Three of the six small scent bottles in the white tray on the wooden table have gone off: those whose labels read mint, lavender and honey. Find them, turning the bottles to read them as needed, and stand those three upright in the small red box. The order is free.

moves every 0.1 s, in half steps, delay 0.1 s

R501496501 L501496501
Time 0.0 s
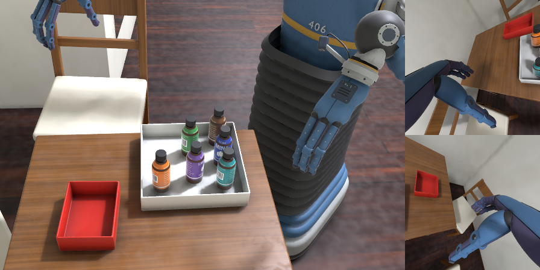C543 R427638483500600500437500422116t515473639i523611642m506611642r489611637e427653602 L562650406500600500563500578116t515527639i523389642m506389642r490388637e687648399

R501496501 L495500510499502501500t500497501i500504500m500504500r500504500
L485506522497504503500t500494502i500507500m500507500r500507500
L475512537496508507500t500491502i500510500m500510500r500510500
L464516547494510508500t500490501i500510500m500510500r500510500
L460520554493512510500t500491503i500511500m500511500r500511500
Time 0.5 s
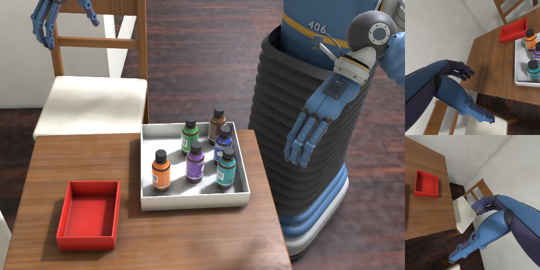C543 R427638483500600500437500422116t515473639i523611642m506611642r489611637e427653602 L558652412497600498566504575106t515519641i523398642m506398642r490397637e684650398

L457520557493514510500t500491501i500511500m500511500r500511500
L460520557493514510500t500489500i500511500m500511500r500511500
L458520555493512510500t500488500i500510500m500510500r500510500e461520496
L458520555493512510500t499496499i500510500m500510500r500510500
L458520555493512510500i500506500m500510500r500506500
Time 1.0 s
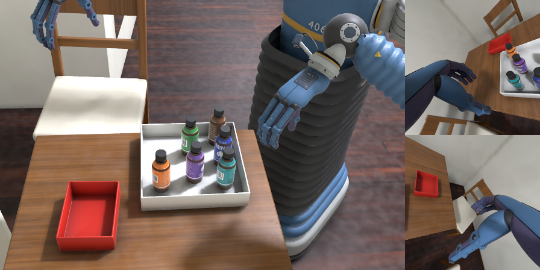C543 R427638483500600500437500422116t515473639i523611642m506611642r489611637e427653602 L545658426488599491574515566075t515505645i523416642m506415642r490415637e674655397

L460522554493512510500t500496498i500505500m500505500r500505500
L461522552493512510500t500493501i500504500m500504500r500504500
L461524555493514510500t500495501
L460526554493512510500t500495501i500502500r500502500e458528501
L461528552493512510500t500499500
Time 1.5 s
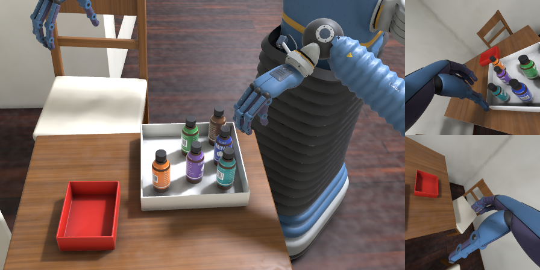C543 R427638483500600500437500423116t515473639i523611642m506611642r489611637e427653602 L533665440478597486579526555059t515498643i523423642m506424642r490423637e662662396

L463528551493512510500t500493501i500504499m500502499
L467526544494510508500t500499500i500501500m500499500
L473522536496508507500t500497501i500501500m500501500
L481518529497508506500t500500499i500498501m500499501
L487512521498506504500t500499500i500499500
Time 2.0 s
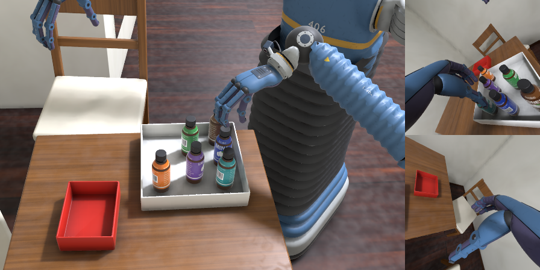C543 R427638483500600500437500422116t515473639i523611642m506611642r489611637e427653602 L523673452470594483582534546053t515493644i523425642m506425642r490423637e650671398

L492506512498504504500m500499500
L498502507t500501500
hold
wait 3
L503496500
L506494500
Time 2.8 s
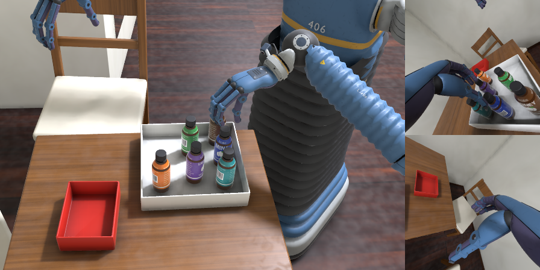C543 R427638483500600500437500423116t515473639i523611642m506611642r489611637e427653602 L522674454468593483582536544054t515493644i523424642m506424642r490423637e649673399

hold
hold
hold
L500516500t500497500i500503500m500503500r500504500e507506502
L500536500500498500500t500495500i500505500m500505500r500505500
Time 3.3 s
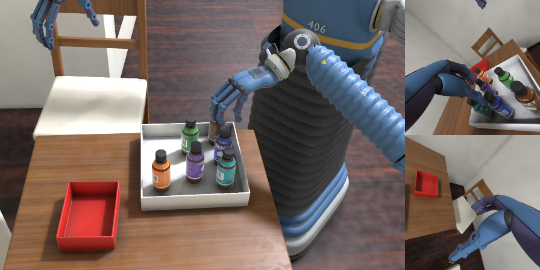C543 R427638483500600500437500422116t515473639i523611642m506611642r489611637e427653602 L522675454468593483582536544053t515493644i523425642m506424642r490424637e650672399

L503542500t500495500m500505500r500505500
L503538500t500495500i500505500m500505500r500505500
L503528500t500495500i500505500m500505500r500505500
L503518500t500495500i500505500m500505500r500505500
L503506500t500495500i500505500m500505500r500505500
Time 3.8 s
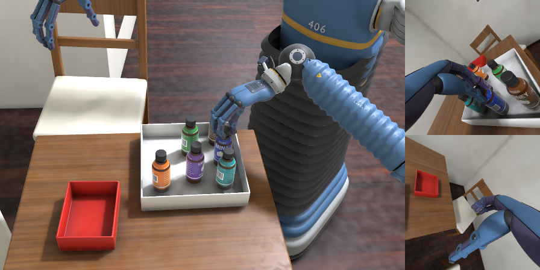C543 R427638483500600500437500422116t515473639i523611642m506611642r489611637e427653602 L522684454468593483582536545036t515483644i523433642m506432642r490432637e652678400

Lt499495500i500505500m500505500r500505500
Lt499495500i500505500m500505500r500505500
Lt499500500i500501500m500505500r500505500
Lt500501500i500499500m500505500r500505500
Lt500499500i500501500m501500500r500505500
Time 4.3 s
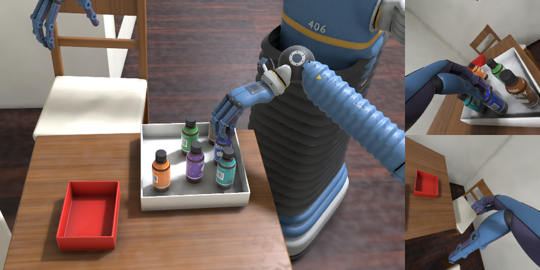C543 R427638483500600500437500423116t515473639i523611642m506611642r489611637e427653602 L522685454468593483582536545026t514480644i523437642m506440642r490440637e652678400

Lt501488500i499506498m500501499
Lt501479500i499511497m500503498
Lm500505498
L503486500t501482500i498512496m500506497
L503472500t502483499m500507497
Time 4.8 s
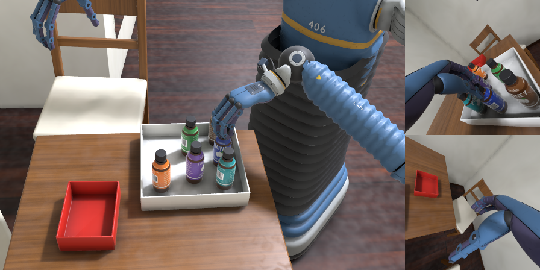C543 R427638483500600500437500422116t515473639i523611642m506611642r489611637e427653602 L522684453468593483582536545021t514474645i524437643m506439642r490444637e652678400

L501456501t502483499i498513495e488474492
L503444503t502482499
L504428502t502479499i498515495m500508497
L503412500t503476498i497516494m500509496
L499398499t503475498e468442486
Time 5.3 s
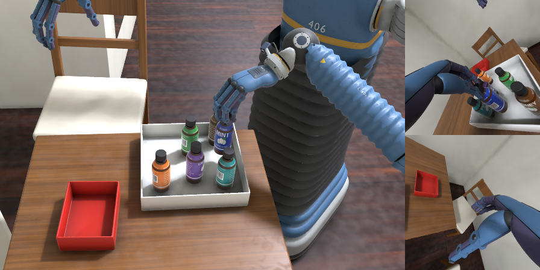C543 R427638483500600500437500422116t515473639i523611642m506611642r489611637e427653602 L522668454468593483582536545021t514474645i524438642m506439642r490444637e647669398

L492396494e468436486
L465412478
L439436461
L421464451
L414482446500500500500e453496505
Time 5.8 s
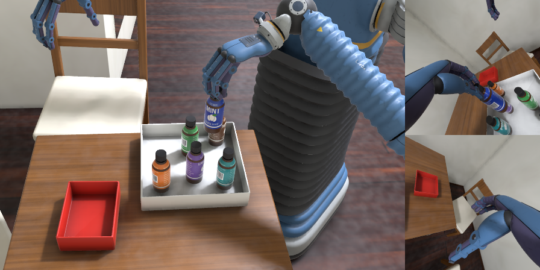C543 R427638483500600500437500422116t515473639i523611642m506611642r489611637e427653602 L510649446469594483582535545021t514474645i523438642m506439642r490444637e636657396

L411492443e454498507
L411494443e453500508
L413496445e452504510
L413498445e450504511
L411498443e444502514
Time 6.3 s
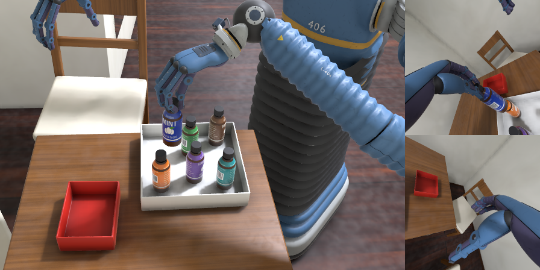C543 R427638483500600500437500423116t515473639i523611642m506611642r489611637e427653602 L487649433470594483582535545020t514474645i523438642m506439642r490444637e625656398

L411498443e443500515
L413504445e443502518
L414510446e444504519
L415522448e446508521
L418536448e445516524
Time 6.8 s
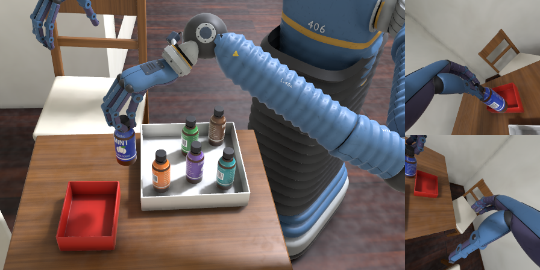C543 R427638483500600500437500423116t515473639i523611642m506611642r489611637e427653602 L463651418470594483582535545020t514474645i523438642m506439642r490444637e610655402

L427552451499498501500e451524524
L435562457e457530524
L446558466e462528521
L458544473e468522519
L472530482e474518516
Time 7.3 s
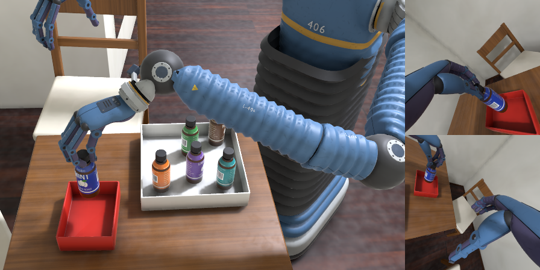C543 R427638483500600500437500423116t515473639i523611642m506611642r489611637e427653602 L445665406470594483582534545020t514474645i523438642m506439642r490444637e599659407

L482518487e480514513
L490508493e487508509
L497502497e491506505
L501500499e493504504
hold
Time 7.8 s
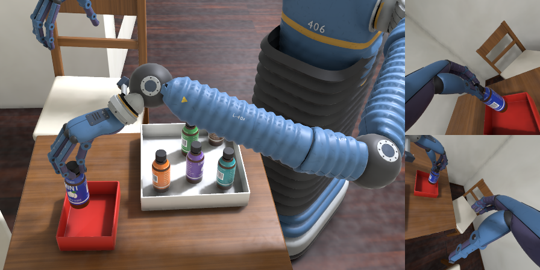C543 R427638483500600500437500423116t515473639i523611642m506611642r489611637e427653602 L440670404469594483582535545020t514474645i523438642m506439642r490444637e595661409

L503494500
hold
L503498500
L504512502
L504526504
L504540504
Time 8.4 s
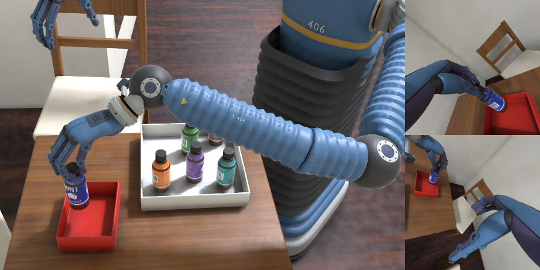C543 R427638483500600500437500422116t515473639i523611642m506611642r489611637e427653602 L440671404469594483582535545020t514474645i523438642m506439642r490444637e595662409

L504544502499500499500t504476498
L503540500
L503530500e497514506
L503520500
L503510500
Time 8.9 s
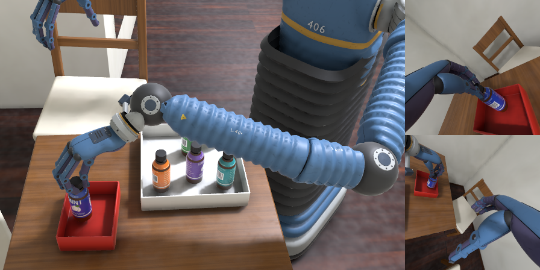C543 R427638483500600500437500422116t515473639i523611642m506611642r489611637e427653602 L441683404470594482582535545020t515474645i523437642m506440642r490444637e597668410

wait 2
L503494500
hold
L503496500t502482499i498512496m500506498
L503498500t501494500i499504499m500502499
Lt500501500i500499500m500499500
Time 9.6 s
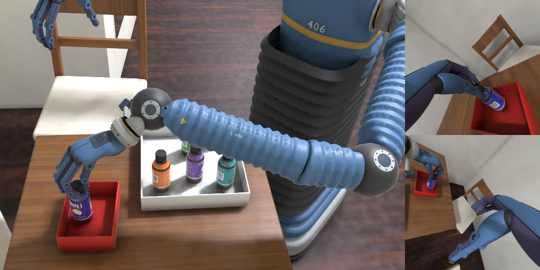C543 R427638483500600500437500423116t515473639i523611642m506611642r489611637e427653602 L441685404470594482582535545021t515474645i523437642m506440642r490444637e597669411

Lr500499500
Lt500501500r500498500
Li500500499m500499499r500498500
Lt500502500i500497499m500497499r500496500
Lt500508500i500493500m500493500r500492500
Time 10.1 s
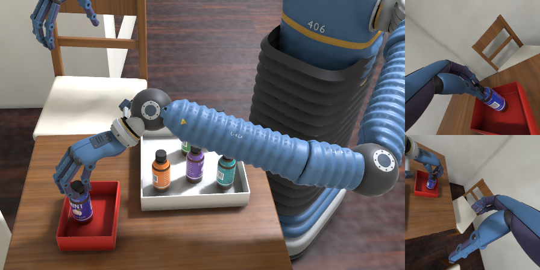C543 R427638483500600500437500422116t515473639i523611642m506611642r489611637e427653602 L441685404470594482582535545026t515477645i523435642m506437642r490442637e597669411

Lt500514499i500490500m500490500r500489500
Lt500514499i500490500m500490500r500485500
Li500494500m500493500
Li500499500
L503492500r500498500
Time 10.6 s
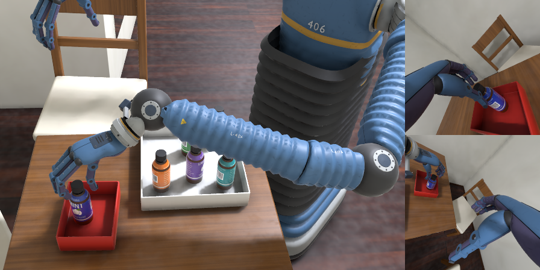C543 R427638483500600500437500422116t515473639i523611642m506611642r489611637e427653602 L441685404470594482582535545054t515493644i523423642m506425642r490424637e597669411

L503482500
L503468503
L503454503
L508442506500502500500
L522434515500504500500e505470490
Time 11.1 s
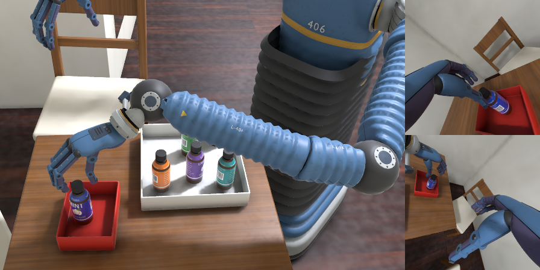C543 R427638483500600500437500422116t515473639i523611642m506611642r489611637e427653602 L441676405470594482582535545054t515493644i523424642m506424642r490424637e596665410

L541438533500508500500e520476484
L563456553500512500500e542494480
L580480565501514499500e554512479
L585492571503516500500e560518479
L584500572503516500500e560520482
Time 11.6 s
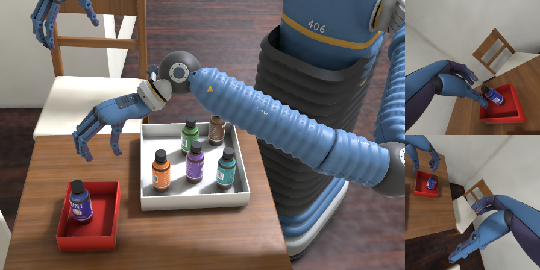C543 R427638483500600500437500423116t515473639i523611642m506611642r489611637e427653602 L455667417468594485586535537054t515493644i523424642m506424642r490423637e605662405

L584500572501516499500e561518484
L585500571500516500500e558516486
L587502572501516499500e557518488
L587502572501516499500e556516489
L584500572503518500500e555512492
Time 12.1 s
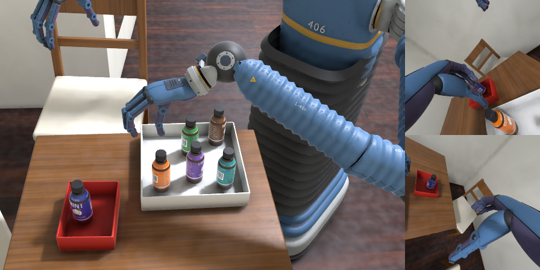C543 R427638483500600500437500422116t515473639i523611642m506611642r489611637e427653602 L479668438466593490591536523054t515493644i523424642m506424642r490423637e625667400

L584500572503518500500e554512493
L584502572501516499500e551510493
L585506571501516499500e553512495
L584506572501516499500e550512497
L582508571501516499500e545512499
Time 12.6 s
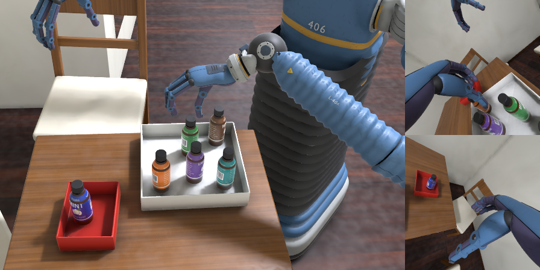C543 R427638483500600500437500422116t515473639i523611642m506611642r489611637e427653602 L499669455465593495593536511054t515493644i523424642m506424642r490423637e637669398

L576512563501514499500e541512500
L565512555503514500500e541512500
L551510543503510500500
L539508532500508500500
L527506524500506500500
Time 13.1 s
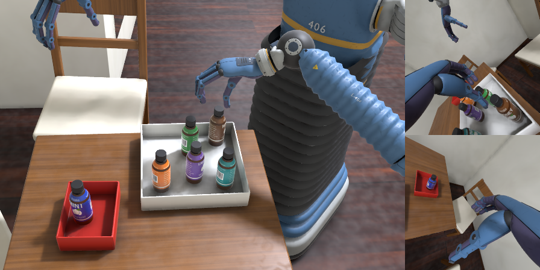C543 R427638483500600500437500422116t515473639i523611642m506611642r489611637e427653602 L515673470464593500593536501054t515493644i523424642m506424642r490423637e648671398

L519502515
L512500508
L506498503
hold
hold
L503518500500502500500i500501500m500501500r500501500
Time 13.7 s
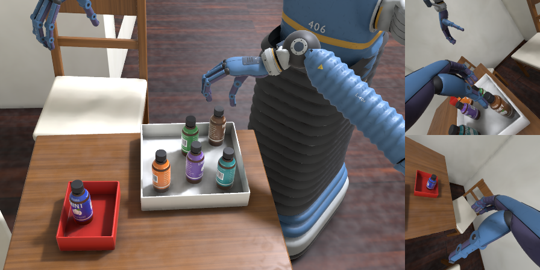C543 R427638483500600500437500422116t515473639i523611642m506611642r489611637e427653602 L519674473464593501593536499054t515493644i523424642m506424642r490423637e650672399

L504538502t500496500i500505500m500504500r500505500
L504544502m500505500
L501536501t499496500i500505500m500505500r500505500
L501528501t499495500i500505500m500505500r500505500
L503518500t500495500i500505500m500505500r500505500
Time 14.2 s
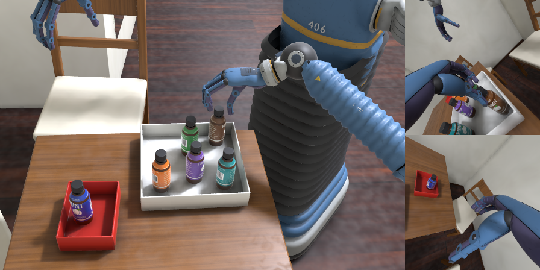C543 R427638483500600500437500423116t515473639i523611642m506611642r489611637e427653602 L519683473464593501593536498044t515489644i523430642m506430642r490429637e653679401

L503508500t500495500i500505500m500505500r500505500
Lt500495500i500505500m500505500r500505500
Lt500495500i500505500m500505500r500505500
Lt500495500i500505500m500505500r500505500
Lt500499500i500505500m500505500r500505500
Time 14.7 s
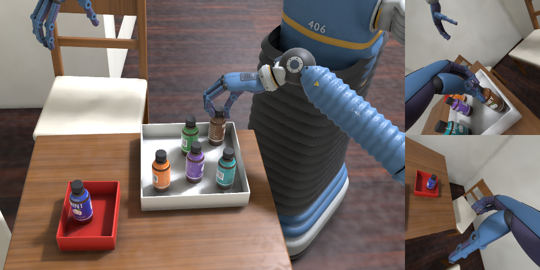C543 R427638483500600500437500423116t515473639i523611642m506611642r489611637e427653602 L519685473464593501593536498028t515480644i523437642m506437642r490437637e654680401

Lt500496500i499503499m500501499r500505500
Lt501485500i498507497m500503498
Lt501473499i498512495m500505497
Lt502472498i498514494m500507497
Lt502472498i498516494m500510497
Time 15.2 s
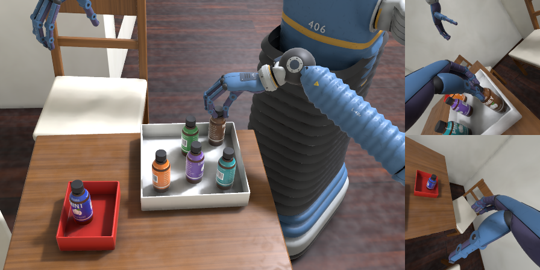C543 R427638483500600500437500422116t515473639i523611642m506611642r489611637e427653602 L519685473464593501593536498022t514475645i523439642m506438642r490443637e654680401

L503494500t502474498i498517494m500511496r500502500
L503484500
L503472500t503475498i497517494
L503458500e489470491
L504446502
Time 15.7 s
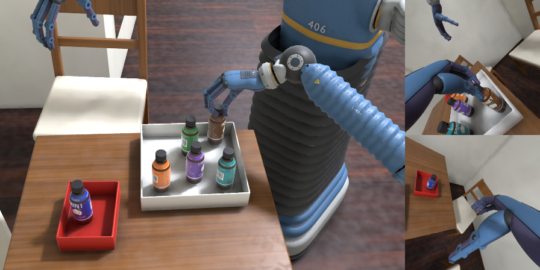C543 R427638483500600500437500422116t515473639i523611642m506611642r489611637e427653602 L519682473464593501593536498021t514474645i524439642m506438642r490445637e652677400

L503428500
L501412501
L500398500
L496396493500498500500
L477412469500492500500e469444490
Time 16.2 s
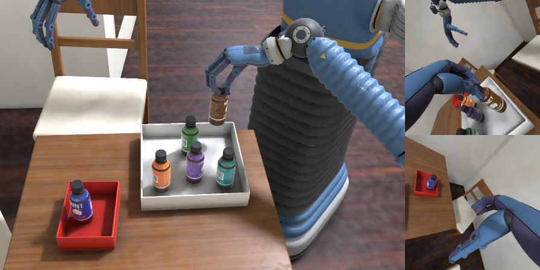C543 R427638483500600500437500422116t515473639i523611642m506611642r489611637e427653602 L518663473464593501593536498021t514474645i523439643m506438642r490445637e647666397

L455436446500488500500e470458495
L442462431500486500500e472478499
L436480423500484500500
L435492421499484501500
L435494421499484501500
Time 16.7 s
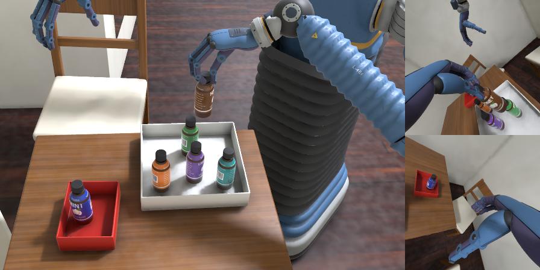C543 R427638483500600500437500422116t515473639i523611642m506611642r489611637e427653602 L504649456465594497593535510021t515474645i523439643m506438642r490445637e637656396

L433496423499484501500
L433496423499484501500e462498506
L433496423499484501500e462496506
L433496420499482501500e460496507
L433498423499482501500e456498508
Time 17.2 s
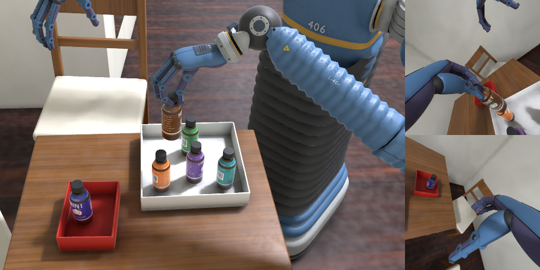C543 R427638483500600500437500423116t515473639i523611642m506611642r489611637e427653602 L487649437466594492591535521021t515474645i523439643m506438642r490445637e630655397

L435500421499484501500e454500510
L433506423499484501500e453504511
L435510421497484503500e450504514
L437526427499484501500e454512515
L440540430499484501500e456518517
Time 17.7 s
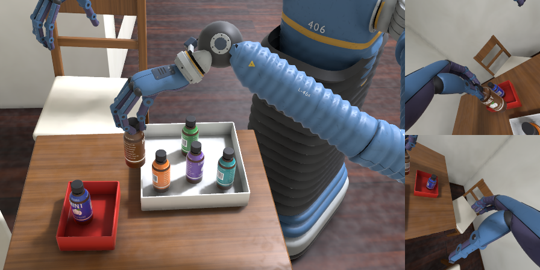C543 R427638483500600500437500423116t515473639i523611642m506611642r489611637e427653602 L469651416468594487587534535021t515474645i523439643m506438642r490445637e618654399

L443552433499486501500t504474498e457524518
L448558439497486503500e460528518
L458552449497488503500
L467542462499492501500
L477528472499494501500
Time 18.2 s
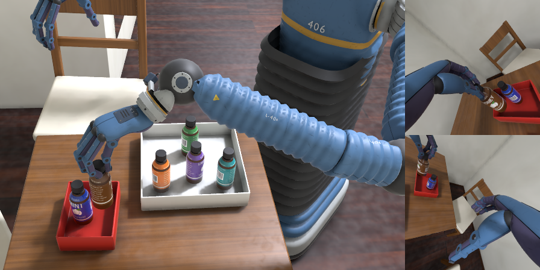C543 R427638483500600500437500423116t515473639i523611642m506611642r489611637e427653602 L454664398470594483582535545020t516474645i523439643m506439642r490445637e608658403

L485518481499496501500
L495508488
L499500496
hold
hold
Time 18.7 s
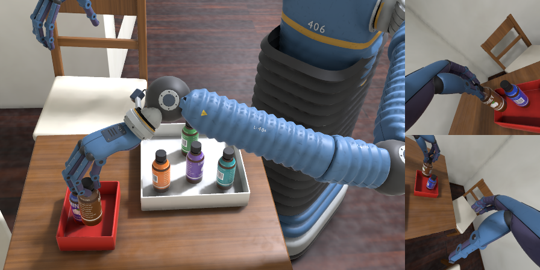C543 R427638483500600500437500423116t515473639i523611642m506611642r489611637e427653602 L450670393470594482581535548020t516474645i523439643m506439642r490445637e604661405

L503496500
Lt501475498
L504498502
L510512510500498500500
L515528516
L511542512500500497500e503520503
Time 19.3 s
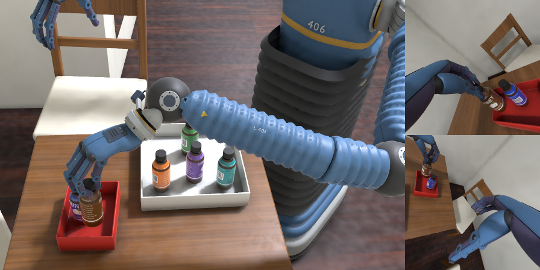C543 R427638483500600500437500422116t515473639i523611642m506611642r489611637e427653602 L451673395470594481580535548020t515474645i523439643m506439642r490445637e605663405

L506546503
L503540500500500497500
L503532500
L501520501
L504512502
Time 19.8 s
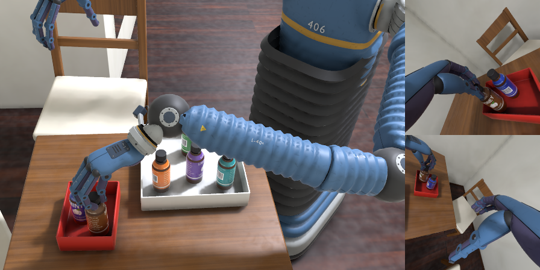C543 R427638483500600500437500422116t515473639i523611642m506611642r489611637e427653602 L451684395472594482581533548020t515474645i523439643m506439642r490445637e606667406

L504502502
L503498500
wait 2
L503496500t502481499i498513496m499508497
L503498500t501494500i499504499m500503499
Lt500501500i500499500m501500500
Lm501499500r500499500
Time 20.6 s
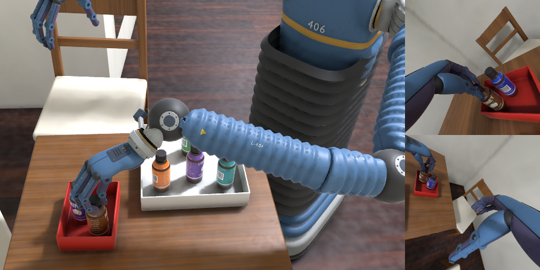C543 R427638483500600500437500423116t515473639i523611642m506611642r489611637e427653602 L451685395472594481581534548022t515475645i523438643m506438643r490445637e606668406

Lr500498500
Lt500500501i500500499m500499499r500498500
Lt500503500i500498499m500497499r500496500
Lt500508500i500494500m499493500r500492500
Lt500514499i499490500m499491500r500489500
Lt500513499i500490500m500490500r500488500
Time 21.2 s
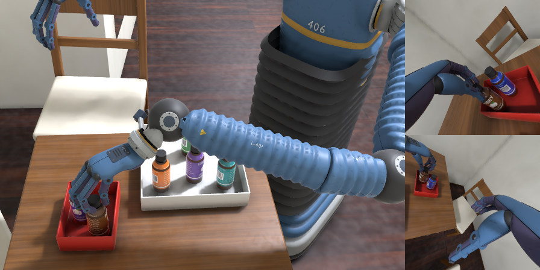C543 R427638483500600500437500423116t515473639i523611642m506611642r489611637e427653602 L451686395472594482581533548035t515482645i523432643m506432642r490438637e606668406

Lt500509499r500488500
Lt500504499i500497500m500497500r500491500
L503492500
L503480500
L503466500
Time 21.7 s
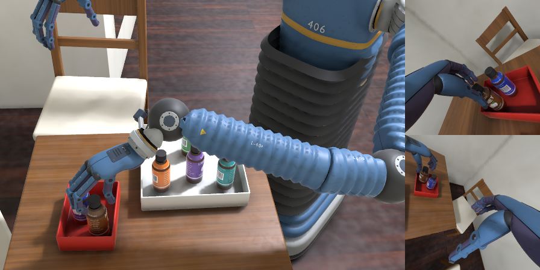C543 R427638483500600500437500422116t515473639i523611642m506611642r489611637e427653602 L451685395472594482581533548054t515493644i523424642m506424642r490423637e606668406

L503454503
L508444506e493472496
L521434516e503468492
L541436530e519478488
L563458550500502500500e539496486
